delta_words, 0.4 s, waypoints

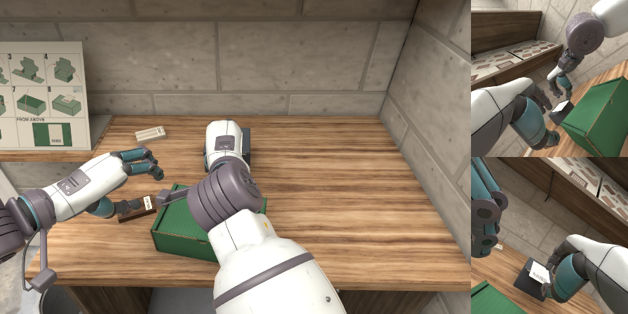R -29 434 514, 2 81 59, 3 -59 81, 30, tips 21 33 153, 30 83 154, 6 84 154. L -183 427 408, 35 74 57, -55 65 -52, 52, tips 21 -21 153, 29 -94 155, 6 -94 154. Base. Camera 1379, -1 65 76, 100 1 0

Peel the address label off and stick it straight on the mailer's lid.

R down 24 away 19 tipaway 3 close 3t500500500i500500501m500499501 L down 1 close 1t499499500i500500500m500500500 B500500500
